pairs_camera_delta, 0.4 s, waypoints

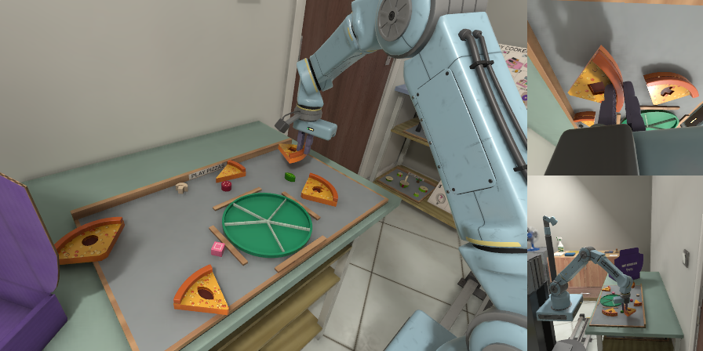R 104 -77 782, -8 83 55, 81 38 -44, 11. Base. Camera 1240, 8 -83 -55

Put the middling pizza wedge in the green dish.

position x=-9 y=+57 z=-88 rotation rx=+2.2 ry=-26.2 rz=-17.5 grip=-4 | base forward=+0 left=+0 turn_left=+0.0
